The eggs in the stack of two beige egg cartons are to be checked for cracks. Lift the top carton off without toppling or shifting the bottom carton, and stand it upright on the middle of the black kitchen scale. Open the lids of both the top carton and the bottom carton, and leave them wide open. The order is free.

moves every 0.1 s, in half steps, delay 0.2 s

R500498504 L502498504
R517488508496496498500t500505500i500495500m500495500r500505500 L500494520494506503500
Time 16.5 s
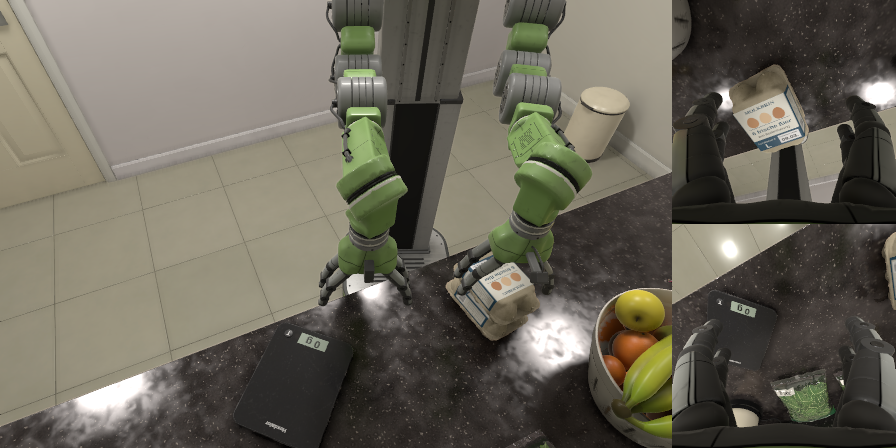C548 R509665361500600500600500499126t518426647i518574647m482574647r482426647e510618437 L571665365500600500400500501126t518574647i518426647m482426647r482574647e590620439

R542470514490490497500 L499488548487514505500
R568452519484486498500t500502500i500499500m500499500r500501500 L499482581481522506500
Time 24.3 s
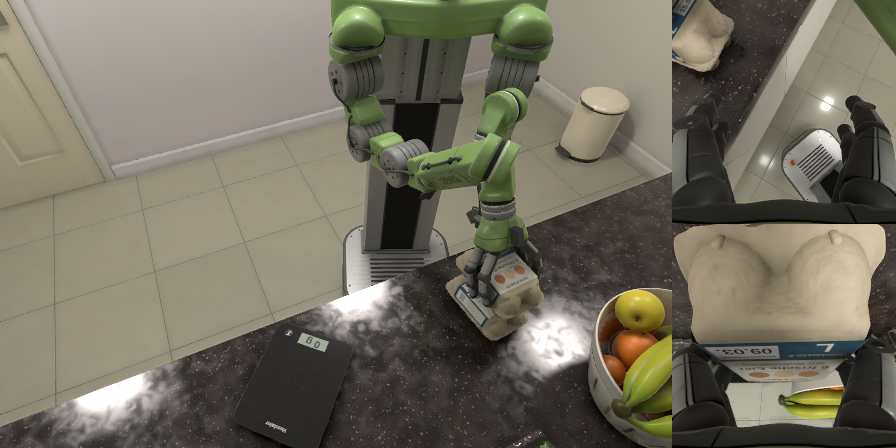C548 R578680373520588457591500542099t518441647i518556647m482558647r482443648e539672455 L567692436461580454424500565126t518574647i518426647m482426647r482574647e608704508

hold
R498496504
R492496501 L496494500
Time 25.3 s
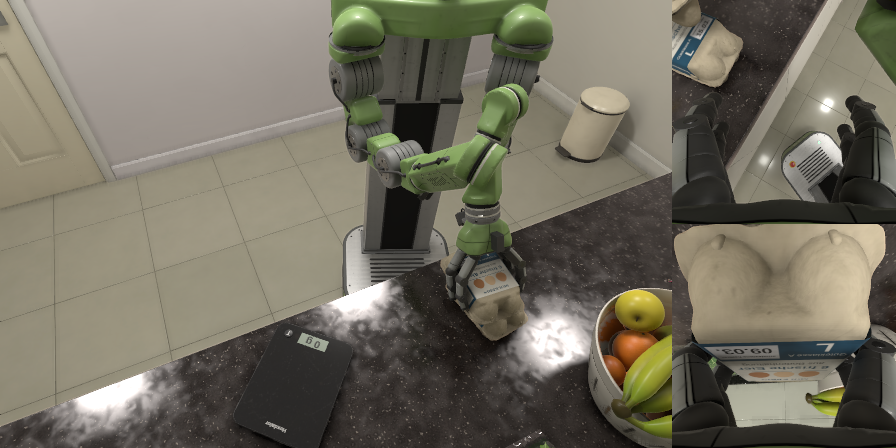C548 R566679369513588455596499527099t518441647i518556647m482558647r482443648e534671453 L565686429462580454422500563126t518574647i518426647m482426647r482574647e605698501

R395500463500536500500 L466488403498496500500
R395504463500536500500e466494480 L467494399498496500500
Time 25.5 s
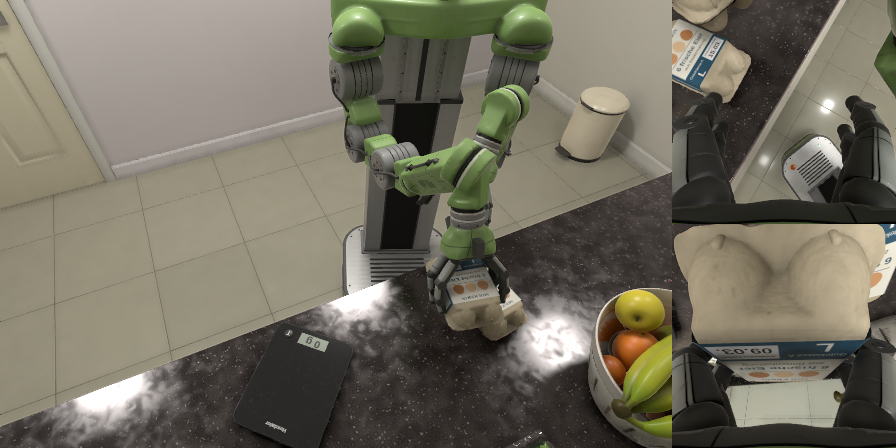C548 R556679365507588454599500514099t518441647i518556647m482558647r482444648e531671451 L562683421463580453421500562126t518574647i518426647m482426647r482574647e602695493

R398506465500536502500e466490480 L467496399498496500500
R398510467500536502500e465496478 L467498399498496500500e472482427
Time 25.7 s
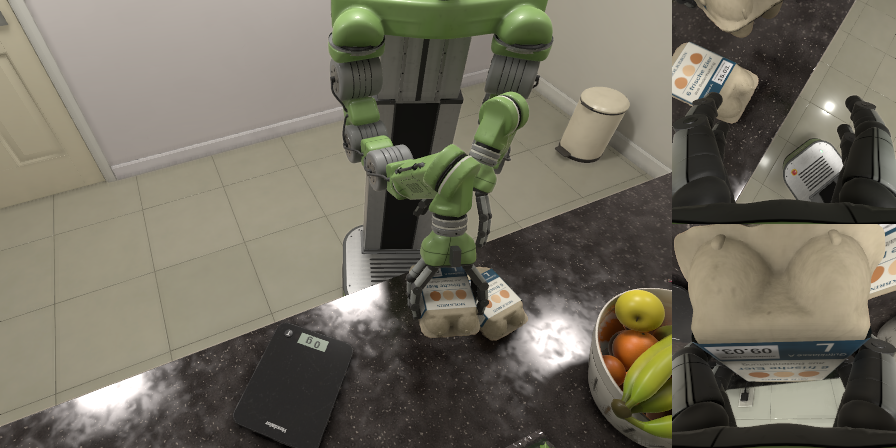C548 R545679361502588453600499502099t518441647i518556647m482558647r482443648e528671449 L559682411464581453421500561126t518574647i518426647m482426647r482574647e599692485

R398510465500536502500e465494476 L465500399496496502500e474480428
R400514464500536500500e465492474 L467504399496496502500e475480432
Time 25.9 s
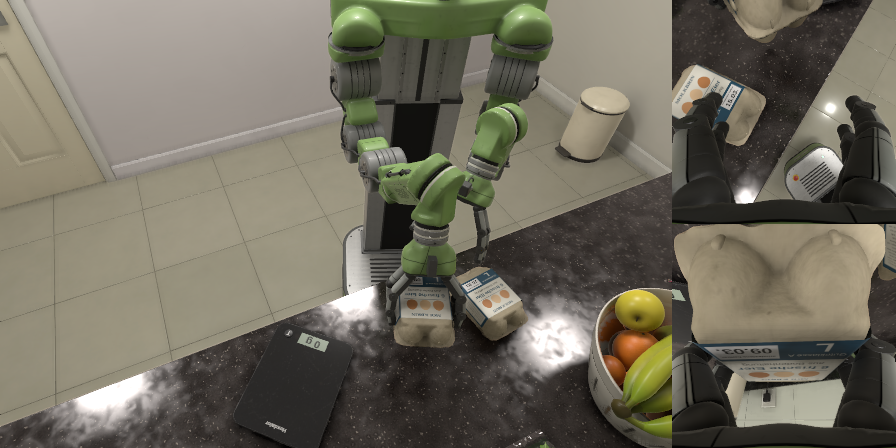C548 R534680357496589454599499489099t518441647i518556647m482558647r482443648e524670447 L556682401465581453420500560126t518574647i518426647m482426647r482574647e596690477

R400514464500536500500e465486474 L467504397496496502500e474478430
R400514464500536500500 L467506399496494500500e474476430
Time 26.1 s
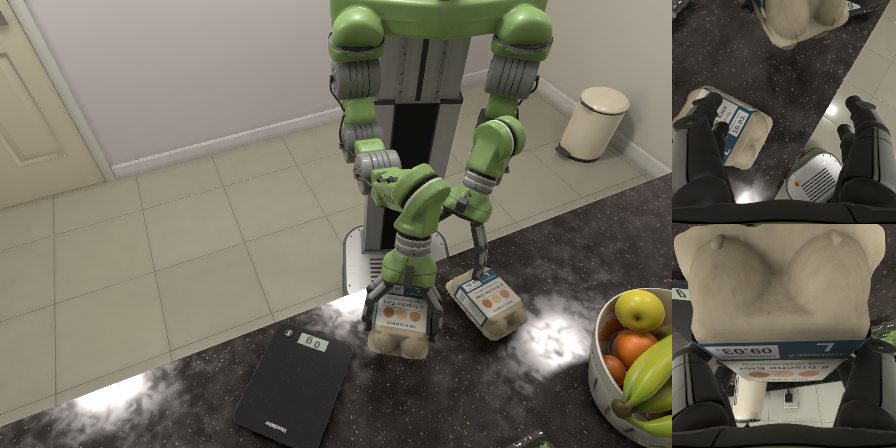C548 R523682353489589455597500476099t518441647i518556647m482558647r482444648e521670444 L552682390465581452419500559126t518574647i518426647m482426647r482574647e593687469

R400512464500536502500 L467506399
R400512464498536502500 L467508399498496500500
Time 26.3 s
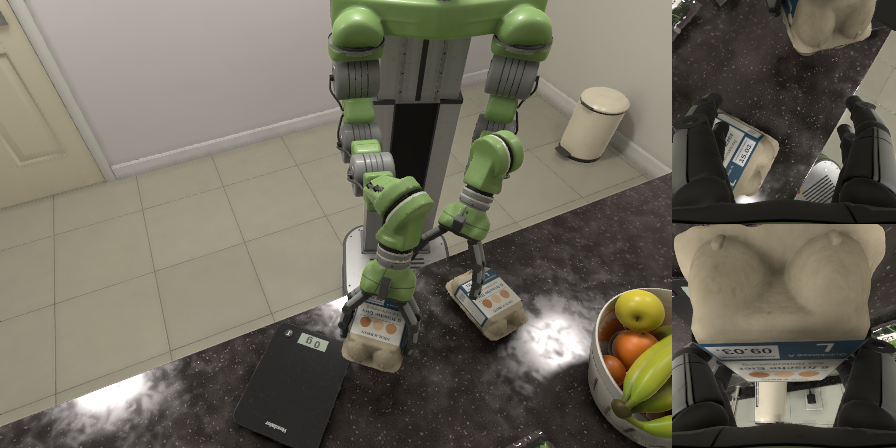C548 R513684349484589457593499464099t518441647i518556647m482558647r482444648e517668442 L549682379466581452418500558126t518574647i518426647m482426647r482574647e590685462

R402512464498534500500 L467506399498496502500
R402514466498534500500 L467508399496496502500
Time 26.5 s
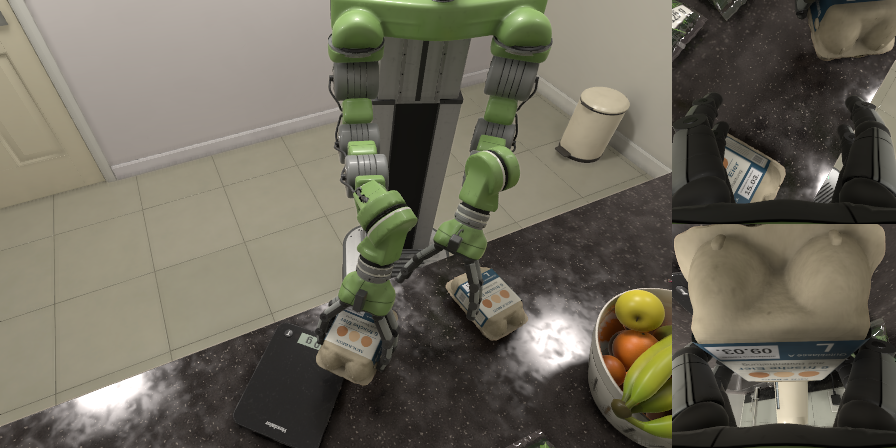C548 R502686345478589460588500452099t518441647i518556647m482558647r482443648e513666438 L545683369467581451417500556126t518574647i518426647m482426647r482574647e588681456

R410516467500532500500 L464514403496496502500
R425524474500522502500 L451524419496496502500
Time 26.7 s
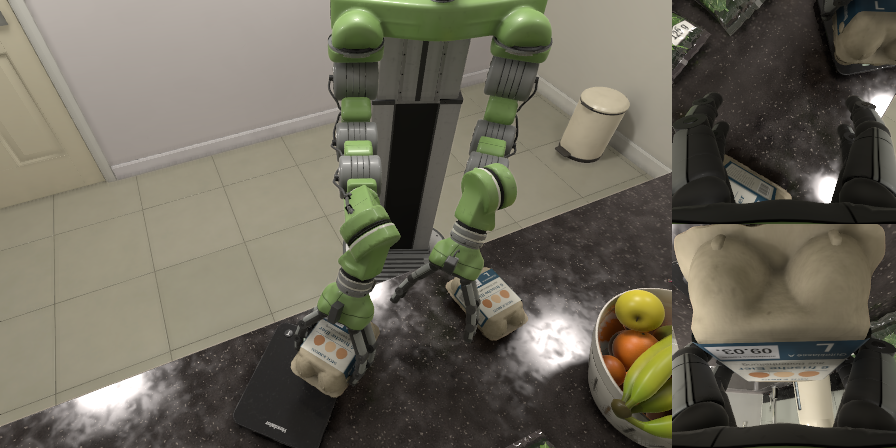C548 R491688341473589462581500442099t518441647i518556647m482558647r482444648e509664435 L542684358467581451417500555126t518574647i518426647m482426647r482574647e585676449

R446530484498510500500 L440532444496496502500
R471534493498502500500 L436538481496496500500
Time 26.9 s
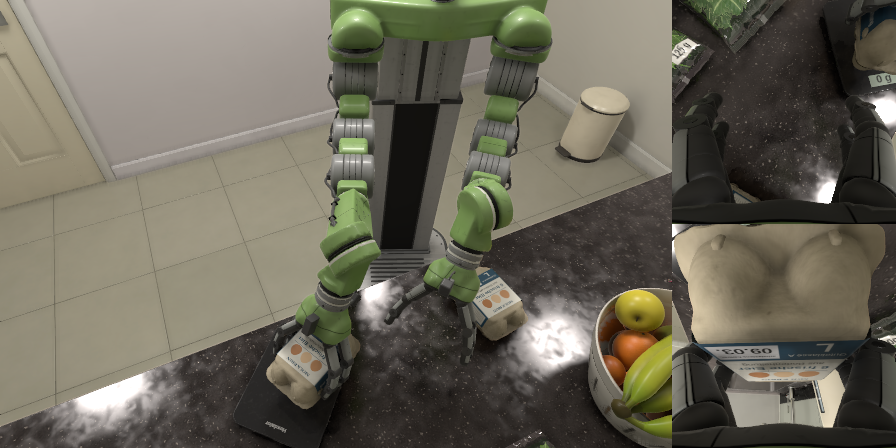C548 R481690337469589466574500433099t518441647i518556647m482558647r482443648e506659432 L538686348468581451416500554126t518574647i518426647m482426647r482574647e583671443

R488530499 L441538510498494500500
R500522504 L452532523
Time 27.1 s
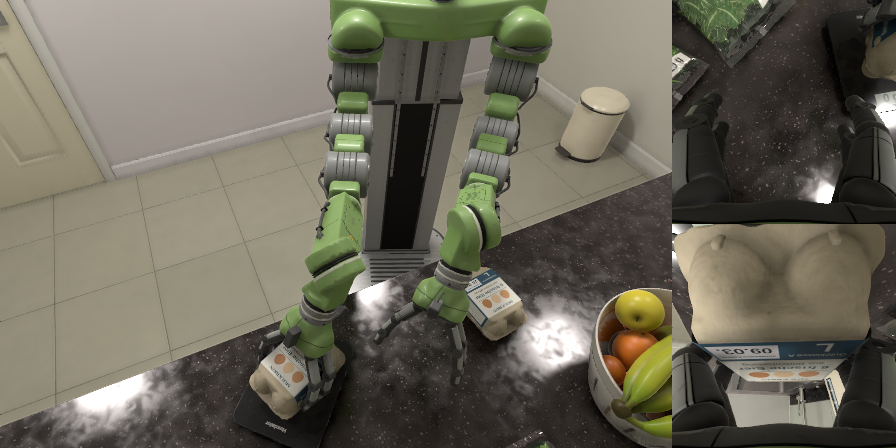C548 R475694334467589468571500429099t518441647i518556647m482558647r482444648e503657430 L532689341468581450415500553126t518574647i518426647m482426647r482574647e580666440

R503514506 L468522521498496502500
R505504506
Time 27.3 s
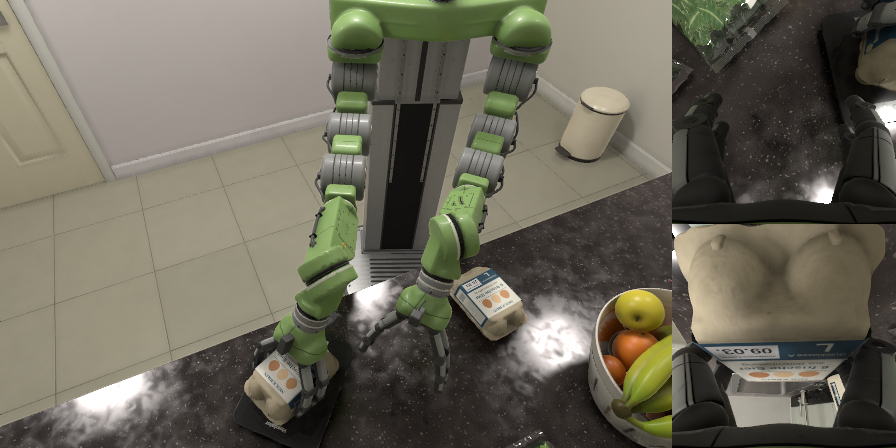C548 R473697333467589467570500429099t518441647i518556647m482558647r482443648e502658430 L525693341470581449414500552126t518574647i518426647m482426647r482574647e576666440

L497504506
hold
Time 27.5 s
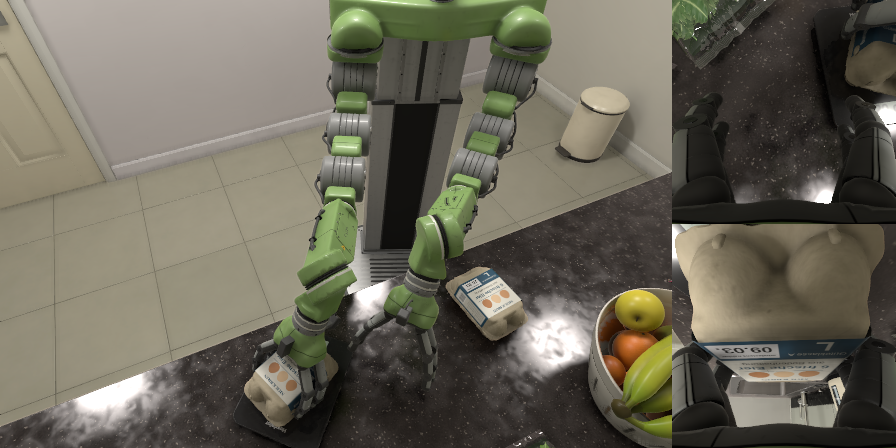C548 R472699333467588467571500429099t518441647i518556647m482558647r482443648e502660430 L521696343470580449414500551126t518574647i518426647m482426647r482574647e574668442

hold
hold
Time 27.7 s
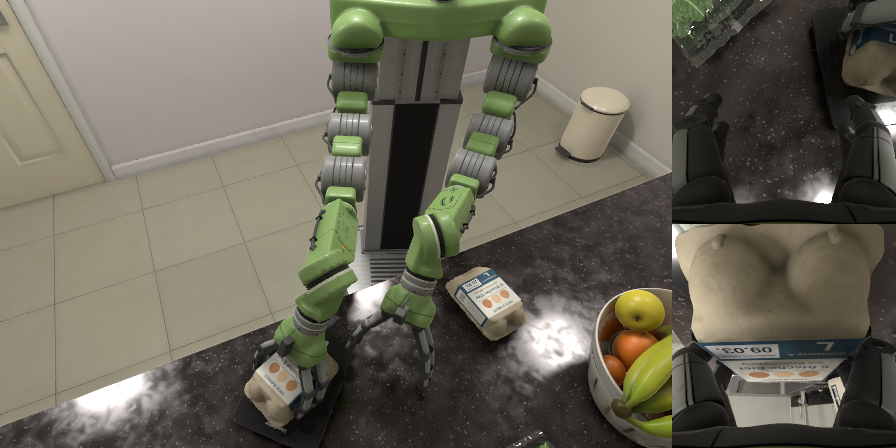C548 R473699334467588467571500429099t518441647i518556647m482558647r482443648e502660430 L521696343470580448413500550126t518574647i518426647m482426647r482574647e574669442

hold
L506496501
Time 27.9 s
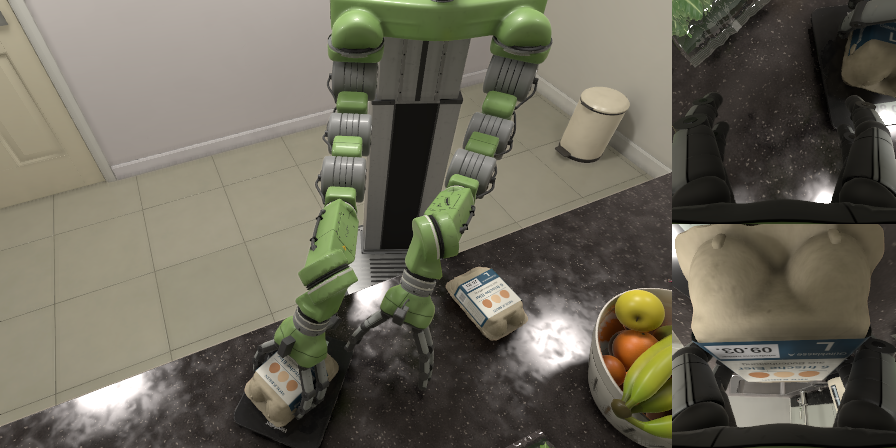C548 R473699333467588467571500429099t518441647i518556647m482558647r482443648e502660430 L521696343470580448414500550126t518574647i518426647m482426647r482574647e574669442

hold
hold
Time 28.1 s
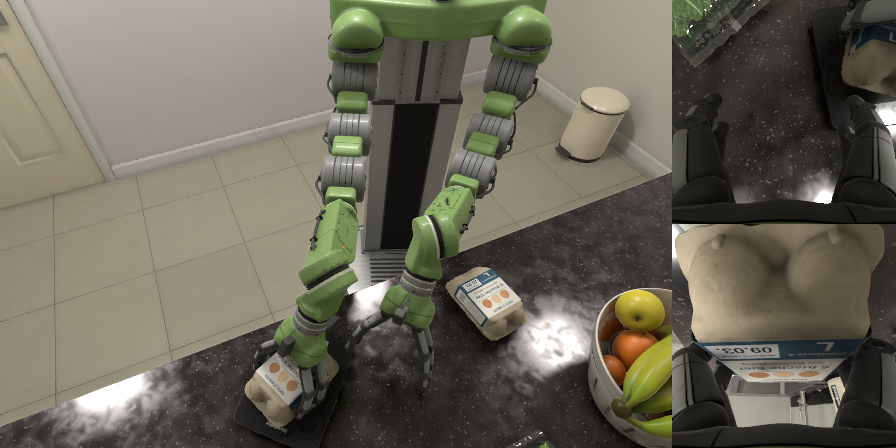C548 R473699333467588467571500429099t518441647i518556647m482558647r482443648e502660430 L521696343470580448414500550126t518574647i518426647m482426647r482574647e574669442

hold
R502502504t500510501i500486501m500485501r500514501
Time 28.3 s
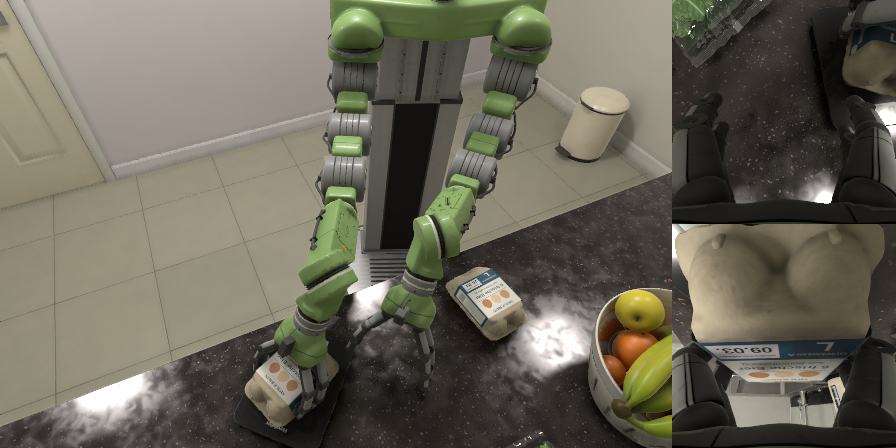C548 R473699333467588467571500429099t518441647i518556647m482558647r482443648e502660430 L521696343470580448414500550126t518574647i518426647m482426647r482574647e574669442

Rt500502500i500498500m500497500r500502500
Rt500499500i500501500m500501500r500499500
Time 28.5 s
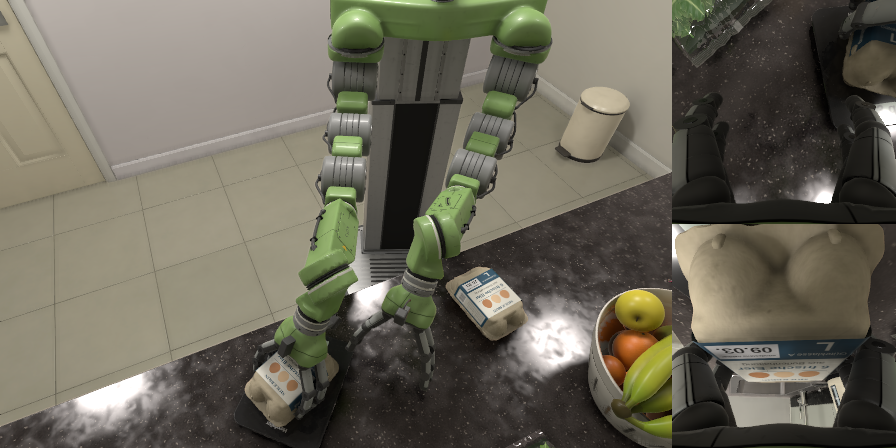C548 R473699333467588467571500429099t518441647i518556647m482558647r482443648e502660430 L521696343470580448414500550126t518574647i518426647m482426647r482574647e574669442

Rt500499500i500501500m500501500r500499500
Rt500498501i500501501m500502501r500498501
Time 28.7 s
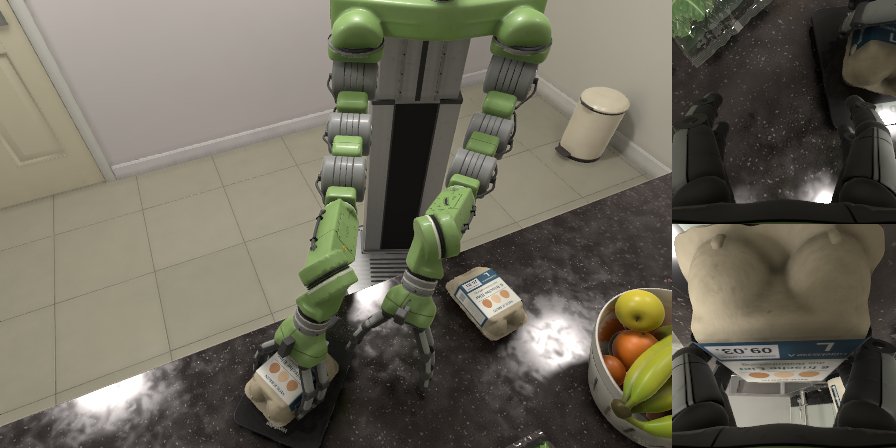C548 R473699333467588467571500429101t518440647i518557647m482558647r482443648e502660430 L521696343470580448414500550126t518574647i518426647m482426647r482574647e574669442

Rt500498501i500502501m500502501r500498501
Rt500495500i500505500m500505500r500494500
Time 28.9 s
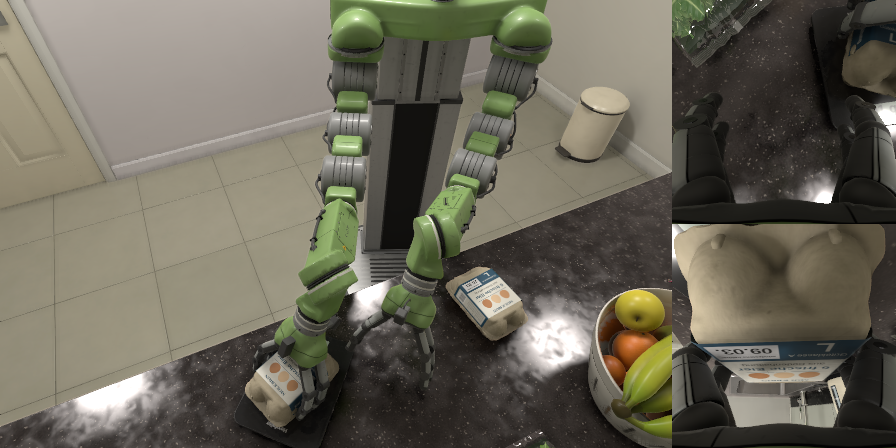C548 R473700333467588467571500429104t518439647i518558647m482560647r482441647e502660430 L521696343470580448414500550126t518574647i518426647m482426647r482574647e574669442

Rt500497499i500505499r500493499
Ri500504499r500495499
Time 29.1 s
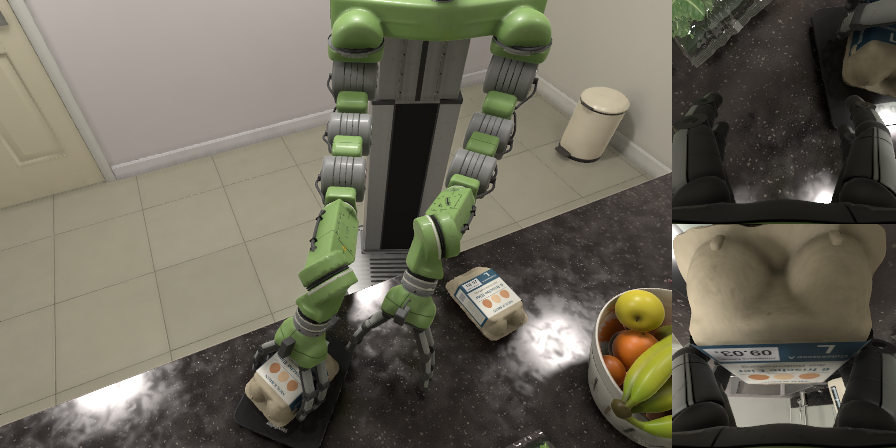C548 R473700333467588467571500429106t518437647i518559648m482562647r482439648e502660430 L521696343470580448414500550126t518574647i518426647m482426647r482574647e574669442

Rr500499499
R507492509502500500500t500502500i500500499m500499499r500502499 L500498504
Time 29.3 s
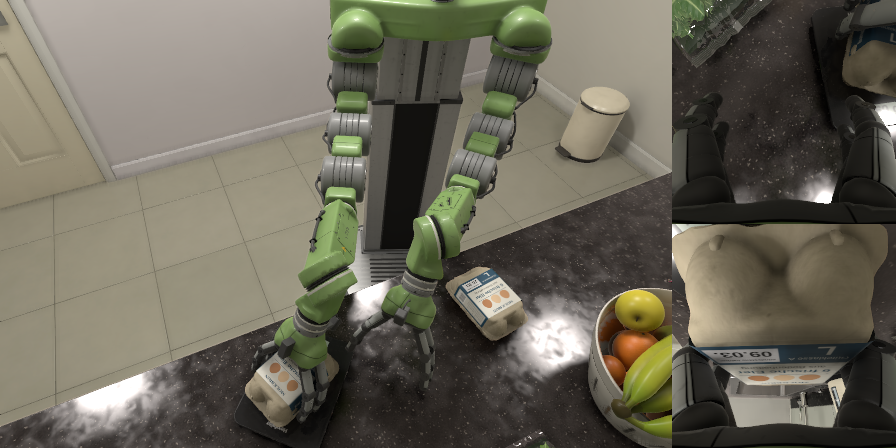C548 R473700333467589467571500429112t518434647i518562648m482564647r482436648e502660430 L521696343470580448414500550126t518574647i518426647m482426647r482574647e574669442

R522482520508500501500t500506501i500496501m500496501r500503501 L492502503
R535472530512500503500t500502500i500500499m500500499r500500499 L486504499498502500500
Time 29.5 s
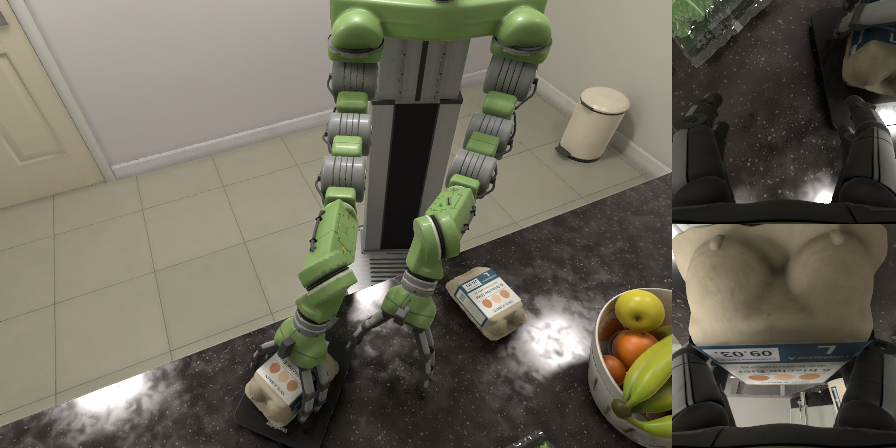C548 R473700333467589467571500429114t518434647i518564647m482565647r482434647e502660430 L521696343470580448414500550126t518574647i518426647m482426647r482574647e574669442

R542470534517500504500t500504500i500497500m500496500r500504500 L485506496
R535476530514502502500t500505501i500491501m500491501r500510501 L489504491
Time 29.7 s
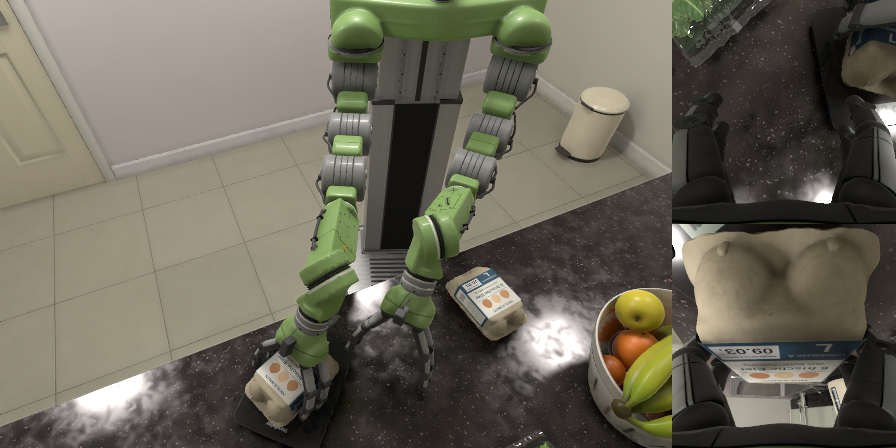C548 R474699335467589469571501429111t518436647i518563647m482564647r482436647e503659430 L520696343470580448414500550126t518574647i518426647m482426647r482574647e573668442

R522484520t500515502i500476502m500476502r500524502 L489504489
R507496511504500500500t500525501i500463500m500463500r500536500 L489504489
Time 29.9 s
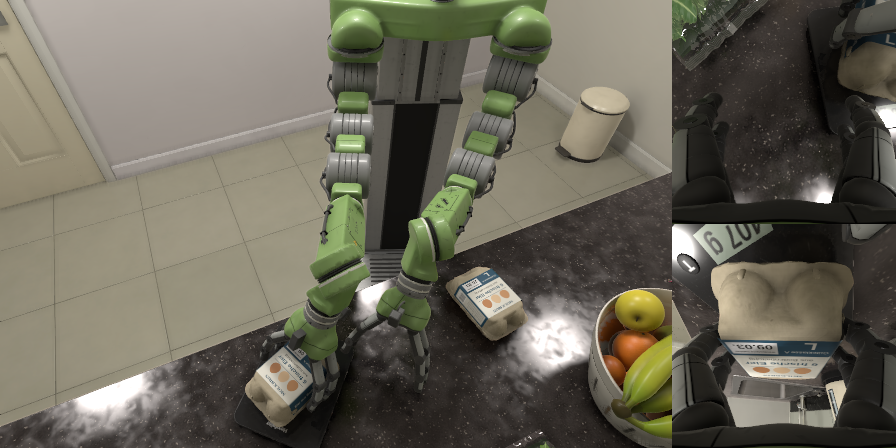C548 R478696338466590474571506430108t518438647i518562647m482563647r482437647e505657430 L518697342470580448414500551126t518574647i518426647m482426647r482574647e573668441

Rt500525500i500462498m500465498r500537498 L489504491
Ri500462497m500470497 L491506493
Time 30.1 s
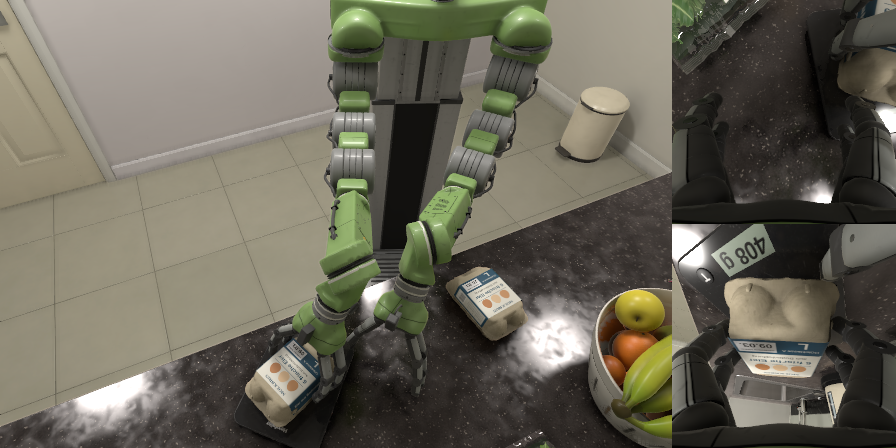C548 R481694340465591477570509429099t518442648i518557648m482554648r482443648e506655430 L517698341469580448414500551126t518574647i518426647m482426647r482574647e572665440

L496510496500500500500
L500512498
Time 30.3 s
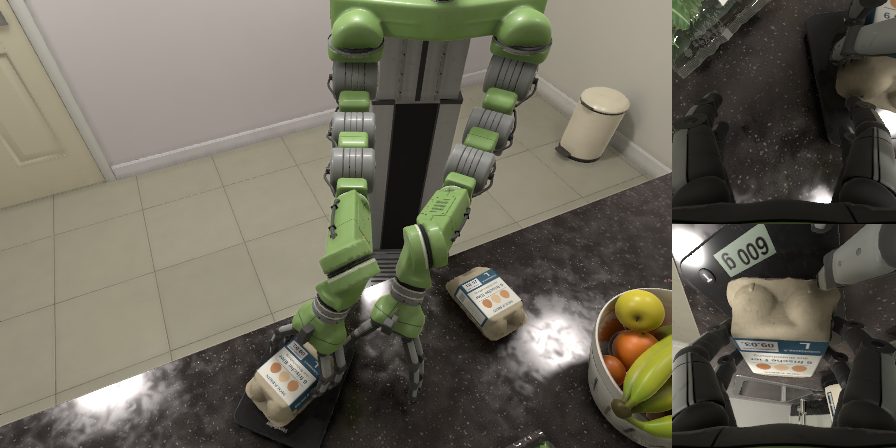C548 R481694340466591477570509430096t518444648i518556648m482550648r482445648e506654430 L516699340470580448414500551126t518574647i518426647m482426647r482574647e571663440

L500518500
L500518502
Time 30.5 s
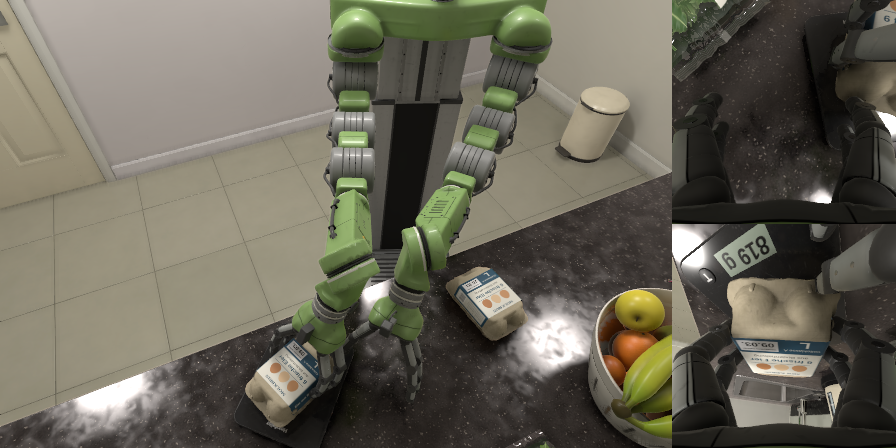C548 R480694340466591477570509430096t518444648i518556648m482550648r482445648e506654430 L515699339469580448414500551126t517574646i518426647m482426647r482574647e571662439

R503500506500500498500 Lt502498501
R503498506495500494500 Lt502497501
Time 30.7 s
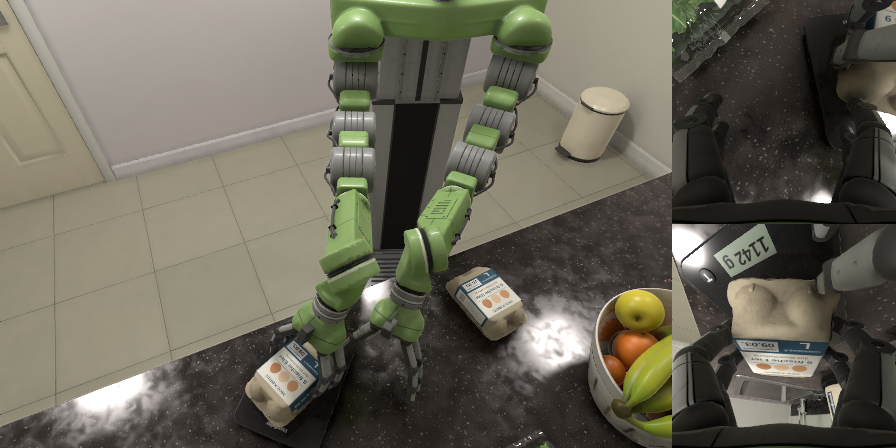C548 R480694340466591477570509429096t518444648i518556648m482550648r482445648e506654430 L515699339468579448415499552126t517576646i518426647m482426647r482574647e571662439

R501494506491500491500 L500510504
R501490508489498487500 Lt502496502
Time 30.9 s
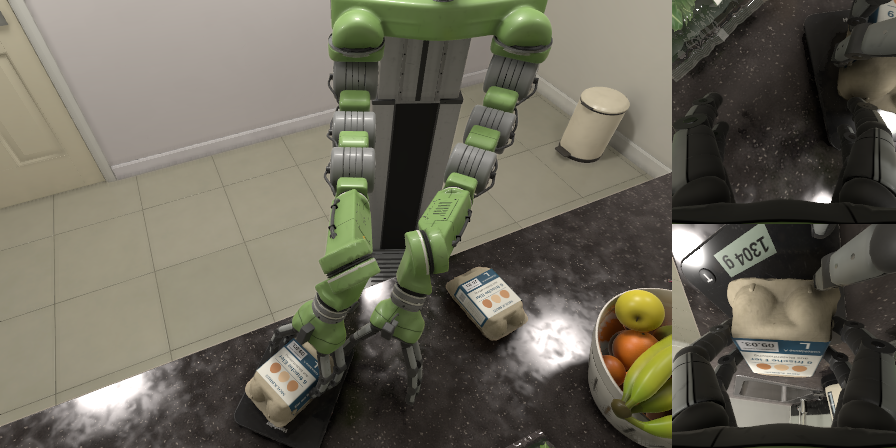C548 R480694340466591477570508429096t518444648i518556648m482550648r482445648e506655430 L515700339467579449415499553126t517576646i518426647m482426647r482574647e571663439

R499486510484498482500e480530522 L502508504
R497484510477498476500 L505504506t502494502
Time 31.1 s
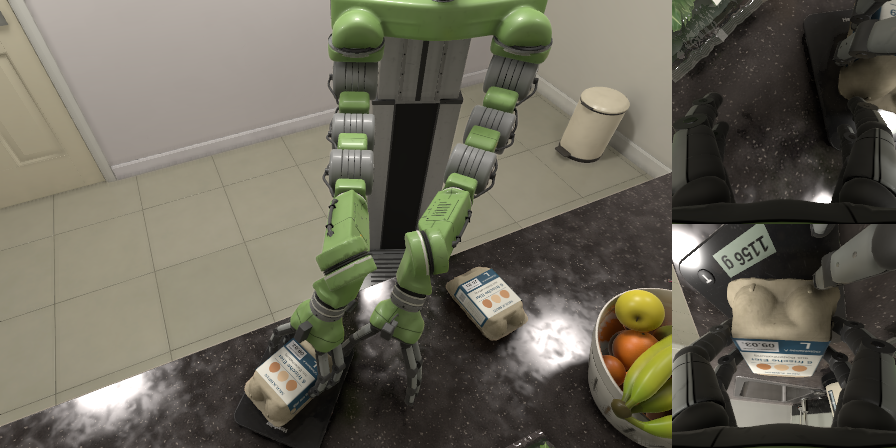C548 R480694340468591475570505429096t518444648i518556648m482550648r482445648e505657431 L515700339467579449415499553126t518576645i518426647m482426647r482574647e571663439

R495482513473498473500 L509500511t502493503
R492486515475498476500 L514492515t500497501
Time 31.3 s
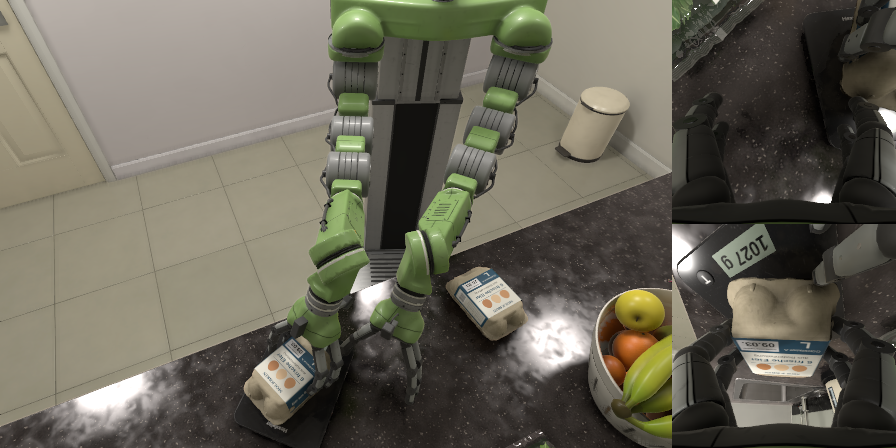C548 R480692341474591469570496429096t518444648i518556648m482550648r482446648e502662434 L515701339467579449415499553126t519575646i518426647m482426647r482574647e571663439

R495492511484500486500 Lt499500500
Lt499502499
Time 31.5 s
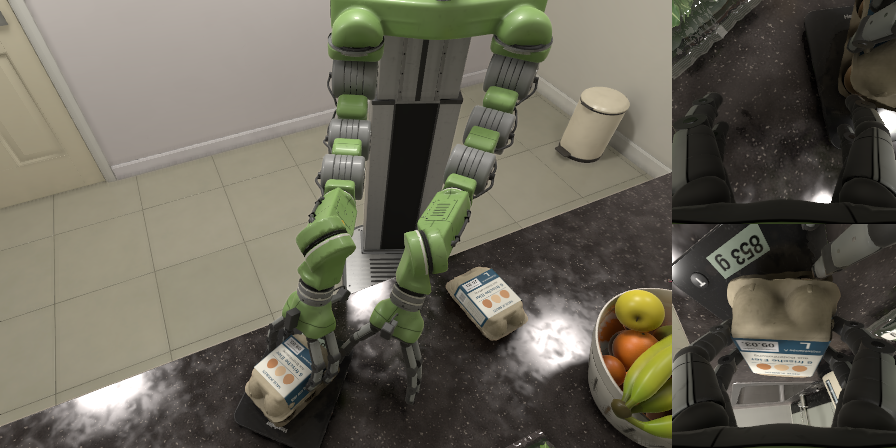C548 R479691341481591462570486430096t518444648i518556648m482550648r482446648e501665436 L515701340468580449415499552126t520573647i518426647m482426647r482574647e571664440

R502500502500500498500 Lt499502499
Lt499502499
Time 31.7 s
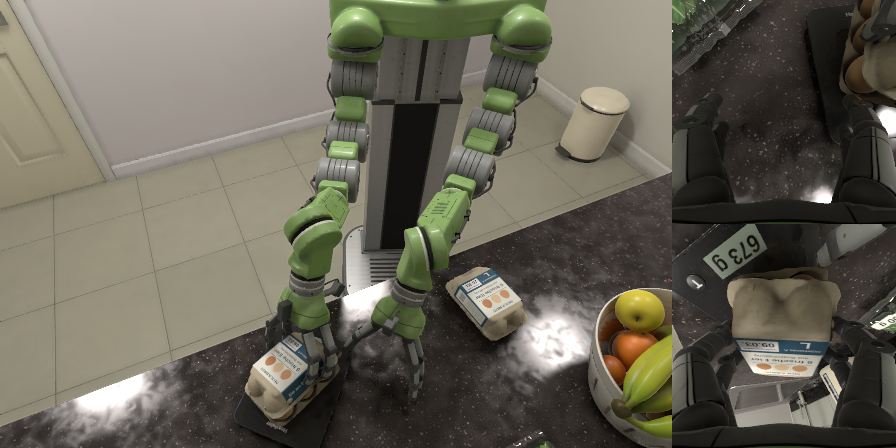C548 R479690342486589457569477431096t518444648i518556648m482550648r482446648e499669438 L516700340469580448414500551126t519571648i518426647m482426647r482574647e572666440

L502498504
R501498506496500496500
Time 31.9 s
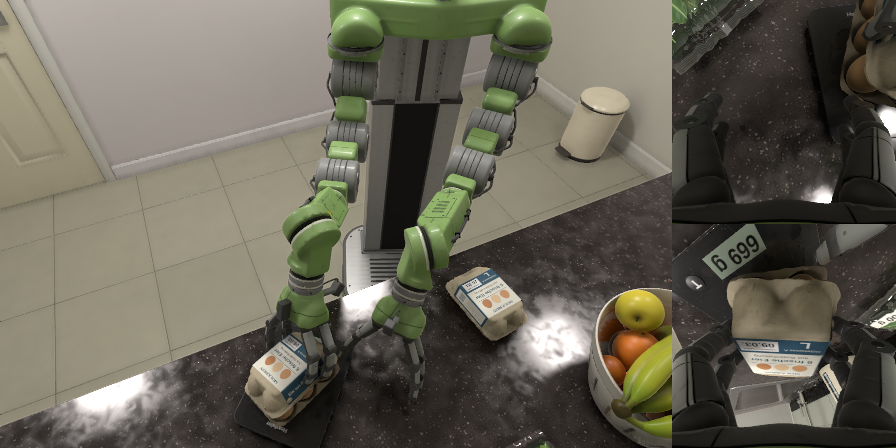C548 R479690342486589456569477431096t518444648i518556648m482550648r482446648e498669438 L517700340470580448414500551126t519573647i518426647m482426647r482574647e572665440

R495492511484500486500
R490488515475500474500
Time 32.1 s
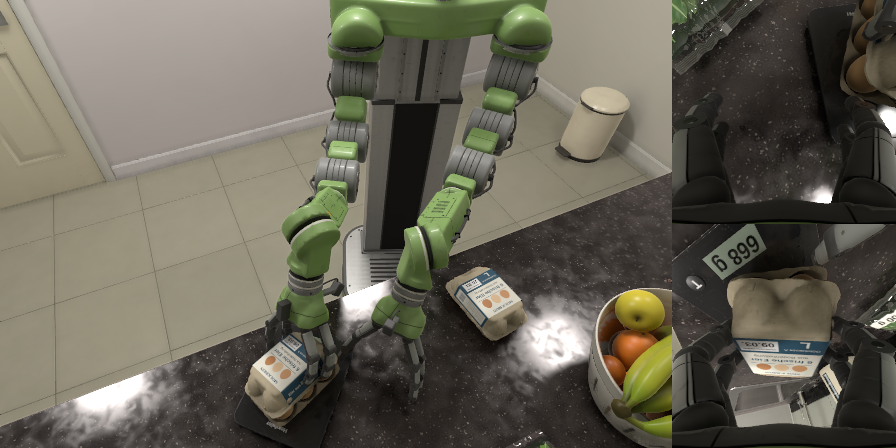C548 R479690342487589457569477431096t518444648i518556648m482550648r482446648e498668438 L517700340470580448414500551126t518574646i518426647m482426647r482574647e572665440

R486486518471500469500
R486488520469500469500
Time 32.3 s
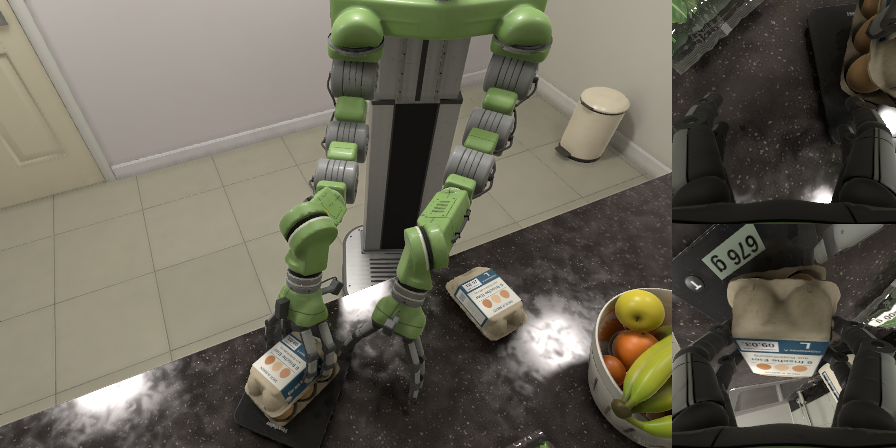C548 R478689342490588453568472432096t518444648i518556648m482550648r482446648e497671439 L517700340470580448414500551126t518574646i518426647m482426647r482574647e571665440

R486490520469500469500
R488492517473500475500t500514500i500477500m500481499r500521500
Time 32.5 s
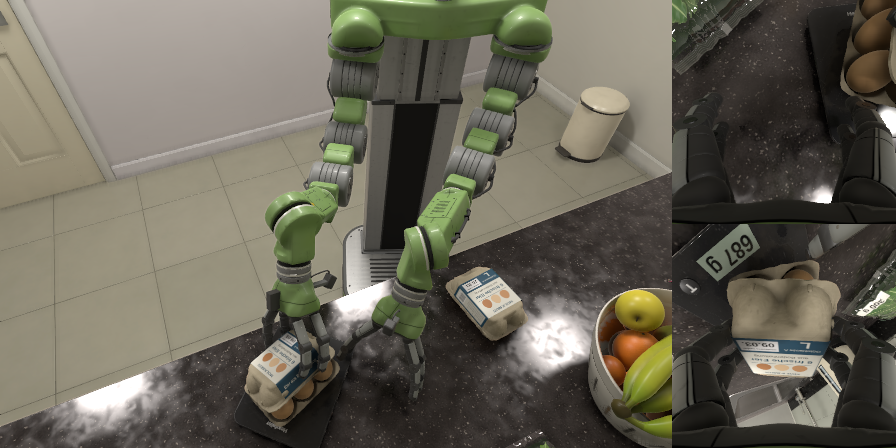C548 R477688344499583444564458436096t518444648i518556648m482550648r482446648e494676442 L517700340470580448414500551126t518574646i518426647m482426647r482574647e572665440

R493496511484500484500t500502500i500496500m500497500r500504500
Rt500499500i500501500m500501500r500499500
